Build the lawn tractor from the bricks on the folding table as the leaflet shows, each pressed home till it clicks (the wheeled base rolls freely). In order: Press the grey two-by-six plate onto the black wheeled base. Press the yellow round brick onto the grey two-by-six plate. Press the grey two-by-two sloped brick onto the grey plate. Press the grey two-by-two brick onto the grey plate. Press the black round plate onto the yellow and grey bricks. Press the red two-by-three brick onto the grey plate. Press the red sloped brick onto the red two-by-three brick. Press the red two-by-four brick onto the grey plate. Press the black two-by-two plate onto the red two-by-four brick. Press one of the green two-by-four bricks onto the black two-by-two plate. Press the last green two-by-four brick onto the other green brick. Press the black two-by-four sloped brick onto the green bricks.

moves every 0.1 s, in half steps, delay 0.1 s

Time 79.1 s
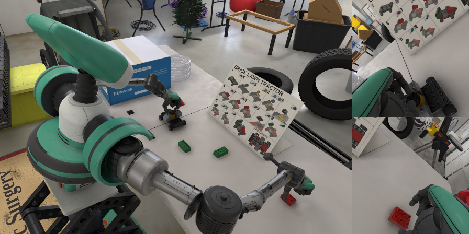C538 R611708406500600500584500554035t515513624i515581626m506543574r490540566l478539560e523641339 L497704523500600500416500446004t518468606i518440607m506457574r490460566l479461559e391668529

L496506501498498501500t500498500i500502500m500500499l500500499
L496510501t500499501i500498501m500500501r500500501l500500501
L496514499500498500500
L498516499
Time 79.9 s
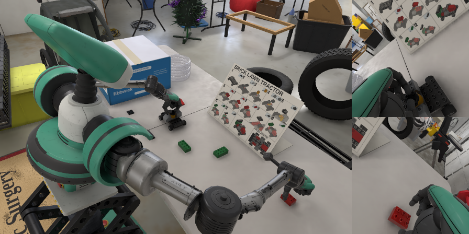C538 R611708406500600500584500554035t515513624i515581626m506543574r490540566l478539560e523641339 L497706524501600500416501445002t517466605i518440606m506457574r490460566l479461560e391669528

Li499498503
Lt500502503
Li499497504
hold
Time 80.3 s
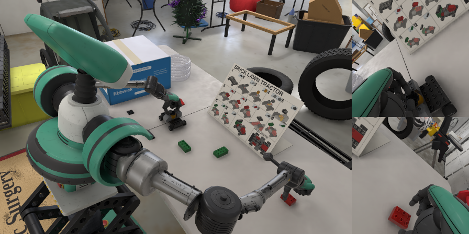C538 R611708406500600500584500554035t515513624i515581626m506543574r490540566l478539560e523641339 L497706524501600500416501445002t518466605i518441606m506457574r490460566l479461560e391669528

R499504502t500506500i500495500 L494518500t500509504i498489504
R498510507 L494512500t499513503i497486504
R498518509500502500500 L496506499i497484504
R500524506t500504500i500494500 L496502501t500512503
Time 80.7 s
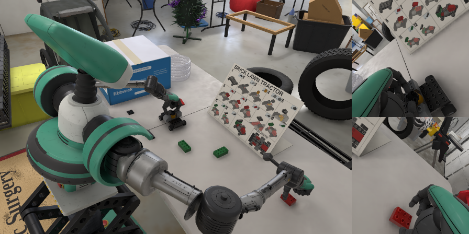C538 R611710407500600500585500553027t515518624i515577626m506543574r490540566l478539560e524642340 L496707523500600500416500445017t517476608i516429610m506457574r490460566l479461560e391669528

R497522503t500504500i500493500 L498488501t500502500i500500499
R496516499 L498484499t500497498i500504498
R495512497t500504500i500493500 L497482497i501506498
R496510499t500504500i500493500 L498478499
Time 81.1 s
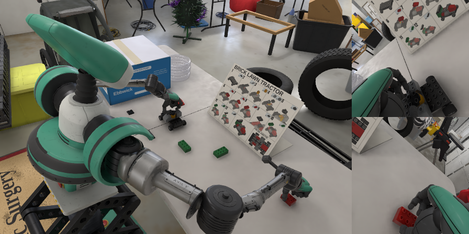C538 R611714407500600500585500553020t515522625i515571626m506543574r490540566l478539560e524643341 L496704524500600500416500445018t517476607i517430608m506457574r490460566l479461560e391668529

Rt500504500i500493500 L498474499
Rt500501500 L498468499t500499500
Rt501511497i502487496m500500499r500500499l501500499 L498468499
Rt502523493i504477491m500500497r500500497l501500497 L498476499
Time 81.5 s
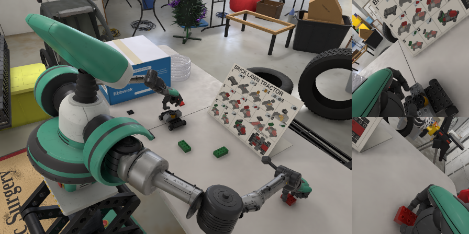C538 R611715407500600500585500553017t515523625i515566626m506543574r490540566l478539559e524643341 L496697524500600500416500445015t517475606i517431608m506457574r490460566l479461560e393666529

Rt503532488i505469486 L498486499
Rm500500497r500500497
Rt503532489i504471487m500500497r500500497l501501497
Rm500500497
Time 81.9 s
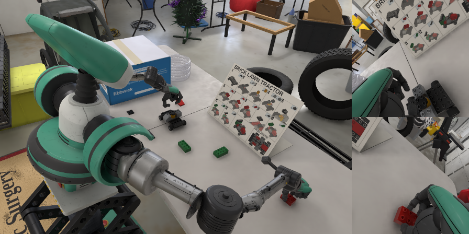C538 R611715407500600500585500553014t515525624i517565625m506543570r490540562l479539556e524643341 L496695524500600500416500445015t517475606i517431608m506457574r490460566l479461560e393666530

Rt504531489m500500497r500500497
Rm500500497r500500497l500500498
hold
Rm500500497r500501497l500500498 Lt501501501i500499502
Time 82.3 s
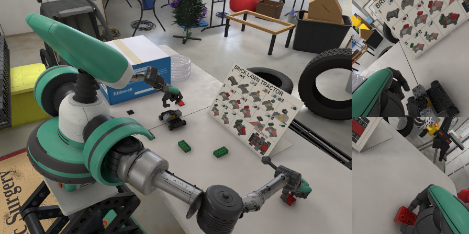C538 R611715407500600500585500553015t515524624i515564625m506544566r490540559l479540553e524643341 L496695524500600500416500445015t517475606i517431608m506457574r490460566l479461560e393666530

Lt501506509i498492511
Lt502519517i497478517
Rm500501498r500501499l500501499 Lt498531516i498470514
Lt498530508i500476505
Lt498519501
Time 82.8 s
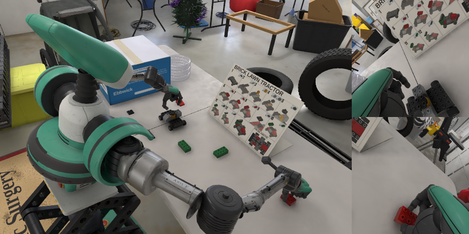C538 R611715407500600500585500553015t515524624i515564625m506544563r490541557l479540552e524643341 L496695524500600500416500445053t517498625i514404626m506457574r490460566l479461560e393666530

Rr499501499l500501499 Lt499508498i501494498
Lt499504499
hold
hold
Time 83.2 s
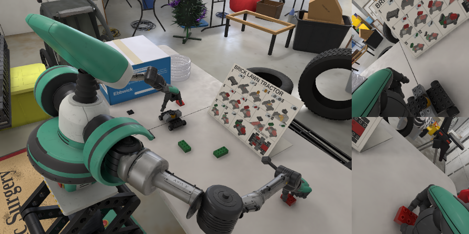C538 R611715407500600500585500553015t515524624i515564625m506545563r490542556l478541551e524643341 L496695524500600500416500445069t515512623i515398625m506457574r490460566l479461560e393666530

hold
R498486499 L501502510t500493502i500506501e511496501
R498466499 L504502524t500488502i500512501
R496446499 L508502539t500489501i500511500
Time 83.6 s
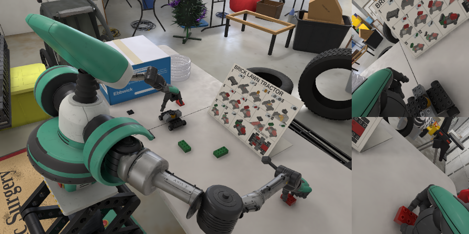C538 R611713407500600500585500553015t515524624i515564625m506545563r490542556l478542551e524642340 L497695525500600500416500445065t515510624i515402626m506457574r490460566l479461560e393665530

R492434502 L512502553t500489500
R473430524 L517502570t500491499i500506499
R450438546 L520504584t500489500i500504500
R429462568 L524506597499500498500t500495500i500505500
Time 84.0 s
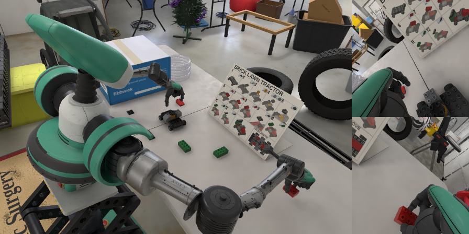C538 R607699411500600500585500553015t515524624i515564625m506545563r490542556l478542551e522639337 L501696539499600500416499445045t515495624i515412625m506457574r490460566l479461560e395664530

R416486582 L526508605t500495500i500505500
R410500588e525504541 L524516599501502498500t500501500i499500500
R408502589e526504545 L521526586t500492500i500508500m500500499r500500499l500500499
R408500589e531506554 L513540557t500499500i500502500m499500500r499500500
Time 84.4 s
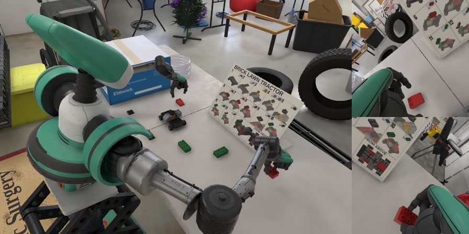C538 R590695429500600500585500553015t515524624i515564625m506545563r490542556l478542551e524639340 L507699560499600499416499446039t515491624i515416625m506457574r490460566l479461560e402662530

R408500589e533510564 L503550528t500495500i501506500m500500499
R410500588e535510571 L498548509t500501500i500498500m500500501
R410500588 L498532501
R409500586499498502500 L497520497r501500500
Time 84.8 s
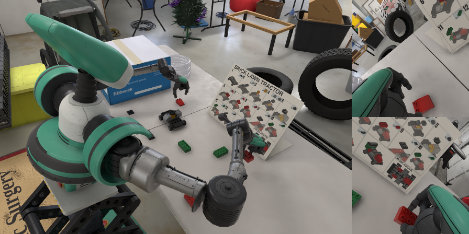C538 R570695448500600500585500553015t515524624i515564625m506545563r490542556l478542551e529640351 L508708567500600500416500446033t515487625i515420626m506457574r490460566l478461559e404665529

R408498589
R408502589 Ll500500501
R408500589e517512611
R410500588e509506613
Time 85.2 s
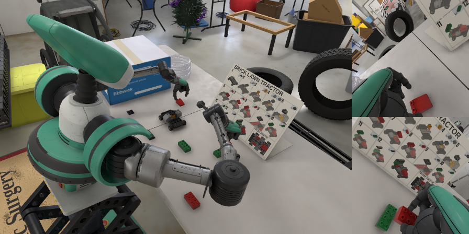C538 R550695468499600499584502554015t515524624i515564625m506545563r490542556l478542551e534642369 L508709567500600500416500446035t515488625i515419625m506457575r491460566l478461559e404665529

R410500588e502506617
R407502587e493514620
R409500586e484512618
R410500588e473508617
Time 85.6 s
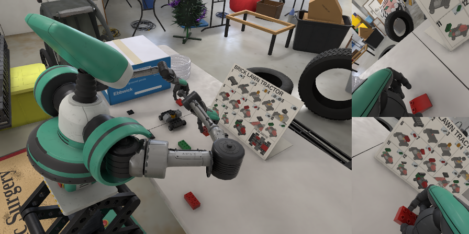C538 R531695487499600499584502554015t515524624i515564625m506545563r490542556l478542551e533643393 L508709567500600500416500446035t515488625i515419625m506457575r491460566l478461560e404665529

R409500586e462510616
R412500581e456510607
R421506575e451510596
R437520560e454514574
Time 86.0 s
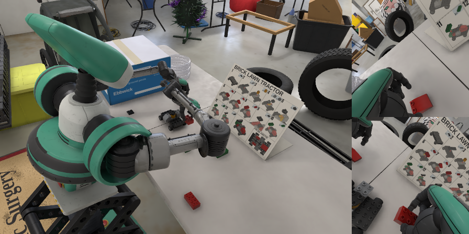C538 R512695506499600498584502554015t515524624i515564625m506545563r490542556l478542551e524644415 L508709567500600500416500446035t515488625i515419625m506457575r491460566l478461560e404665529

R453530541
R473534522
R489530507
R496520499
